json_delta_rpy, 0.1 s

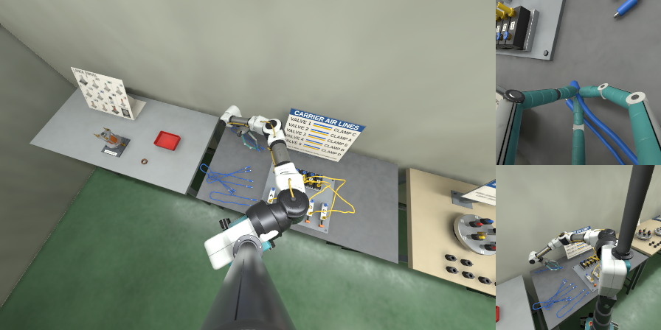R 490 -341 54, -67 -25 -70, 65 26 -72, 3, tips 0 -9 199, 6 4 200, -6 4 199. Base. Head -28 69. Camera 29 -33 1137, 32 -16 -93, -46 -89 0

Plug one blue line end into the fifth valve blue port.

{"arm": {"position": {"x": -7.1, "y": -4.4, "z": 16.4}, "rotation": {"roll": 0.9, "pitch": -1.7, "yaw": 1.8}, "grip": 0.03}}
